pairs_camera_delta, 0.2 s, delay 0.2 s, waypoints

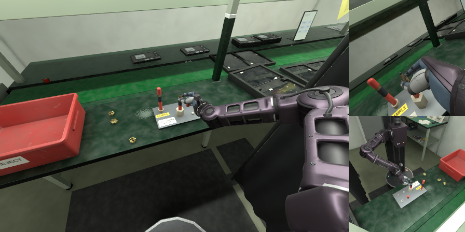R 29 -81 626, -84 -7 54, 45 -65 61, 3, tips 12 30 103, 14 53 106, 6 37 53, -9 36 47, -18 35 43. Camera 1274, -1 -69 -72

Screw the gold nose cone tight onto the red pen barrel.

position x=+2 y=+0 z=-1 rotation rx=+0.1 ry=-6.9 rz=-7.5 grip=+3 thumb thumb_x=+0 thumb_y=-3 thumb_z=+0 index index_x=+0 index_y=+3 index_z=+0 middle middle_x=+0 middle_y=+0 middle_z=+0 ring ring_x=+1 ring_y=-1 ring_z=+1 little little_x=+1 little_y=-1 little_z=+1
